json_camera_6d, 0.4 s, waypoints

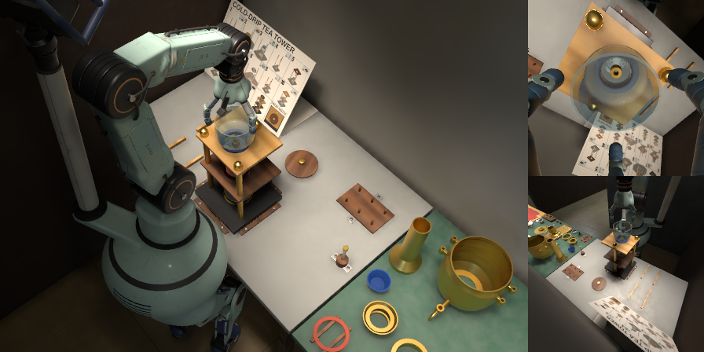R -78 -160 1471, 0 55 83, -72 -58 38, 118, tips 0 -67 147, 58 33 147, -58 33 147. Base. Camera 2256, 1 -56 -83
{"arm": {"position": [-0.078, -0.160, 1.471], "rotation": [-0.695, 0.598, -0.399, -0.719, -0.581, 0.382], "gripper": 0.118, "thumb": [0.000, -0.067, 0.147], "index": [0.058, 0.033, 0.147], "middle": [-0.058, 0.033, 0.147]}, "base": [0.000, 0.000, 0.000]}

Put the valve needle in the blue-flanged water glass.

{"arm": {"position": [-0.033, -0.166, 1.455], "rotation": [-0.784, 0.514, -0.349, -0.621, -0.651, 0.436], "gripper": 0.096, "thumb": [0.000, -0.055, 0.147], "index": [0.048, 0.027, 0.147], "middle": [-0.048, 0.027, 0.147]}, "base": [0.000, 0.000, 0.000]}
